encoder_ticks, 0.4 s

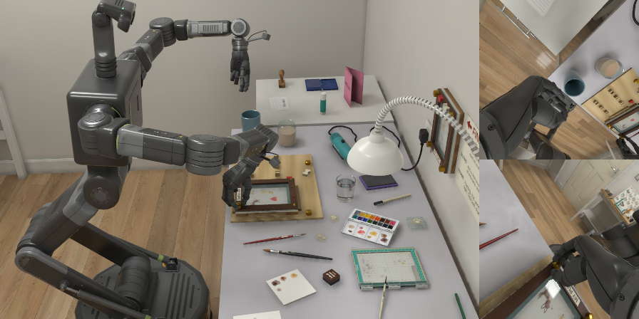R joints 95 24 -108 86 111 -102 -147, 414 -155 55, 0 0 -100, -88 -47 0, 15, tips 15 31 124, 24 60 125, 6 61 125, -10 40 66, -22 39 60. L joints 116 79 -109 87 119 -91 92, 421 401 201, -9 -88 -47, -5 -46 88, 23, tips 15 -27 124, 24 -66 125, 6 -66 125, -10 -40 66, -21 -39 59. Torso joints 231. Base. Camera 513 -1607 1117, -5 85 -53, 100 3 -5
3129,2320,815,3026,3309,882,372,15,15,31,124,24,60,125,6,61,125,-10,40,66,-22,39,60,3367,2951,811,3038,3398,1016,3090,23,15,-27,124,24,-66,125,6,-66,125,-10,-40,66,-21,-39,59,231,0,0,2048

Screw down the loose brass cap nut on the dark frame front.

3110,2365,836,2995,3390,943,543,0,16,41,121,23,52,123,6,55,123,-10,40,61,-20,40,55,3364,2950,810,3038,3398,1019,3089,24,15,-27,124,24,-66,125,6,-66,125,-10,-40,66,-22,-39,59,232,0,0,2048
